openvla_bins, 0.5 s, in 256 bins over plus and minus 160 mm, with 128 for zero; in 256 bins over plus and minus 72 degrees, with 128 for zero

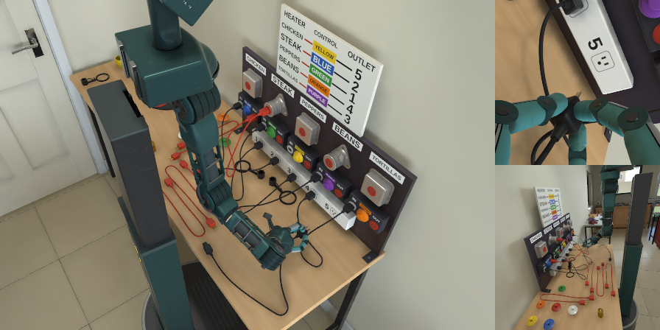R 188 231 1454, 71 -16 69, 70 8 -71, 15, tips 0 -20 152, 4 3 149, -20 11 152. Base. Camera 1308, 1 -68 -73

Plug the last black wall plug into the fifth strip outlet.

149 117 138 128 128 128 1 128 128 128 128 128 128 128 128 128 128 128 128
